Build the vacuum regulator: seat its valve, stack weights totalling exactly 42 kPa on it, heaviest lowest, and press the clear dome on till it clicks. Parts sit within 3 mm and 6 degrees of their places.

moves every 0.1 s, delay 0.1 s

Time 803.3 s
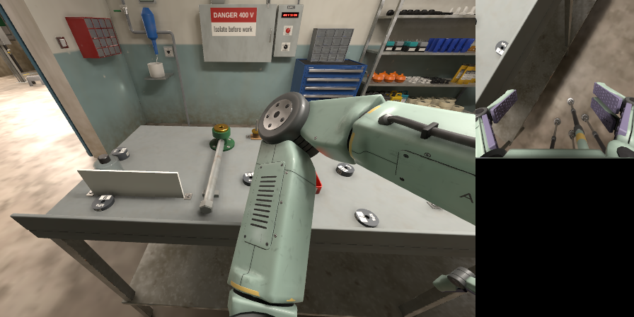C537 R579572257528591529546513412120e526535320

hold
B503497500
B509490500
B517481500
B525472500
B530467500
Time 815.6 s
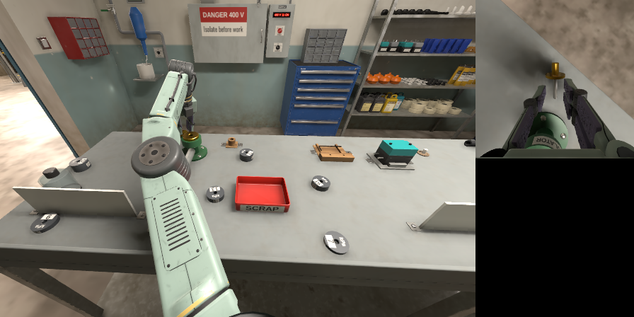C537 R446588422482595524579500562032e463558322

hold
R500499501
hold
hold
hold
R500507500500500500497
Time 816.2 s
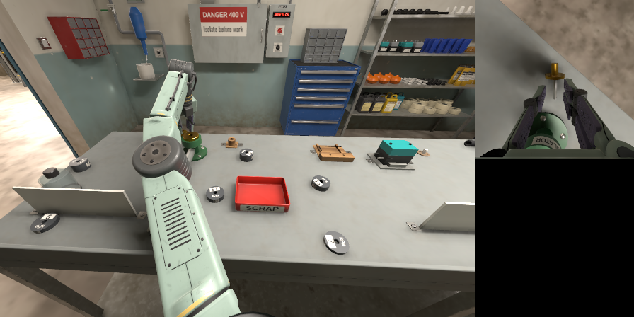C537 R446588423482595524579500562032e464557322

R500515501e492505497
R499517501
R499515500500500500493
R499513500
R500510501
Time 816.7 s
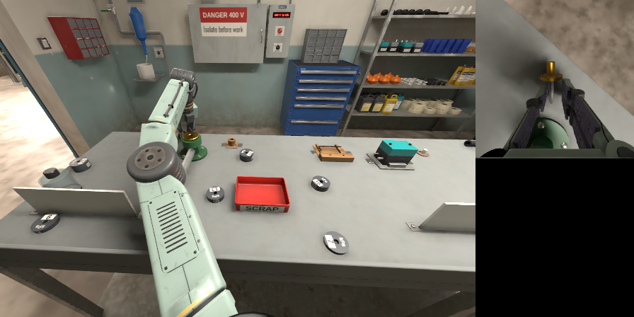C537 R446595423482595524579500562023e460560321

R500506500
hold
hold
R500500500500500500478
hold
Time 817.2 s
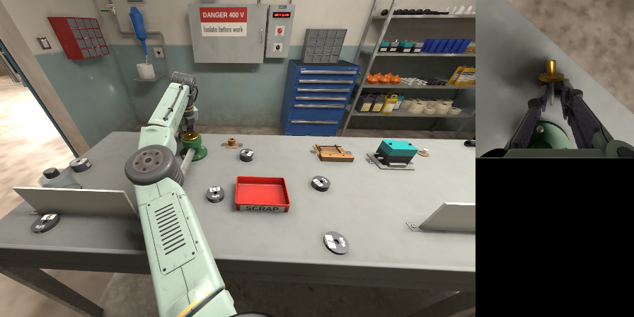C537 R446597423482595524579500562022e459562321

hold
hold
hold
hold
hold
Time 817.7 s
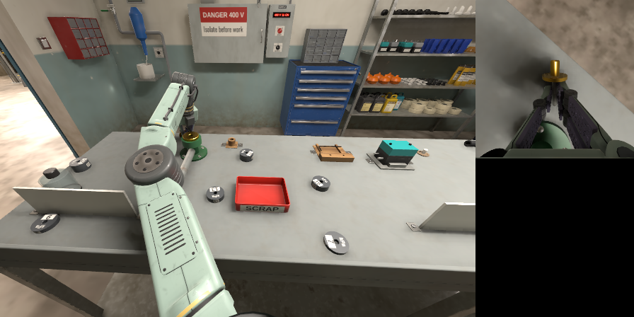C537 R446598423482595524579500562009e459562321

hold
hold
hold
R500489500
R500477500
R502466497500501500500
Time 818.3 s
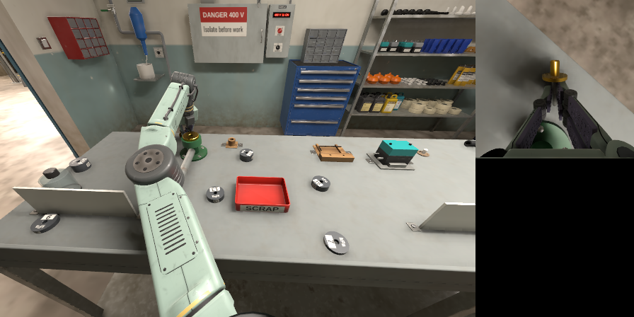C537 R446596423482595524579500562009e460561321

R505462493500502500500
R508459487501500499500
R512458481502496498500e489479485
R514458475504488495500
R516462473505480492500
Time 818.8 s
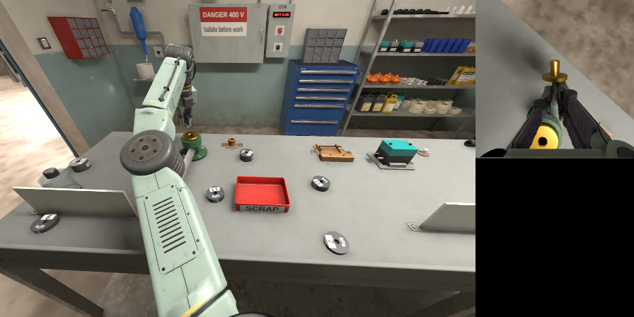C537 R449575418483595525578497562009e460551318

R516468473505475490500
R516472474504473490500
R513478478504473490500e491490487
R512482481504472490500e492491488
R511486483504472490500e493494490
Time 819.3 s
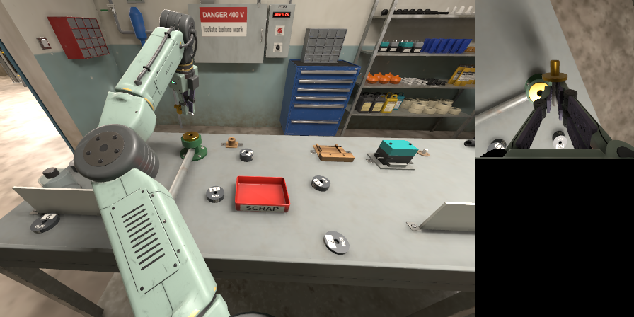C537 R457558404486595528542480589009e452544309

R509487485504472491500e495495492
R508489488503473491500e497496494
R506491490503472491500e498496496
R504493494503472492500e500496497
R502494497503473492500
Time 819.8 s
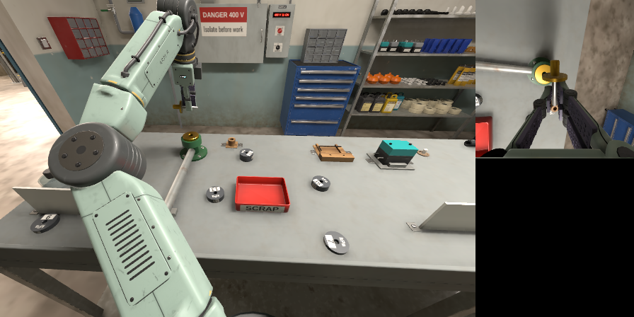C537 R462552396488595528487471595009e449541305

R501494499503472492500
R500495500504472492500
R500496500504472493500
R499498500503472493500e503497500
R500499500503472493500
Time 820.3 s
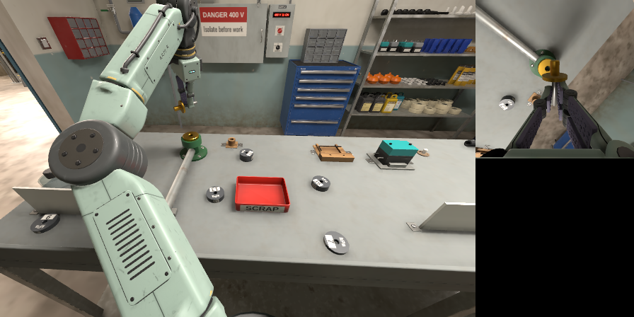C537 R462549395488595528438471573009e450541305

R500500500503472493500
R500502500503471494500
R500504500504471494500e499500499
R500505500504472494500e498500498
R499506499504472494500e498501499
